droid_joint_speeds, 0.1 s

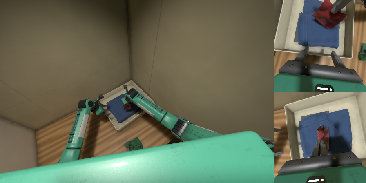R joints 28 7 -46 78 22 -68 15, 620 16 147, 34 26 -90, 49 -87 -7, 4. L joints 10 10 -9 90 35 -80 -55, 569 178 141, 22 -43 -88, -89 -45 0, 80. Torso joints 922. Base. Head -9 52. Camera 130 -11 906, 61 -9 -79, -15 -99 0

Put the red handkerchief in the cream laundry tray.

[0.11, -0.03, -0.05, -0.21, 0.09, -0.05, -0.03, 0.95, 0.00, 0.00, 0.00, 0.00, 0.00, 0.00, 0.00, 0.27, -0.002, 0.000, 0.000, 0.00, 0.00, 0.00]
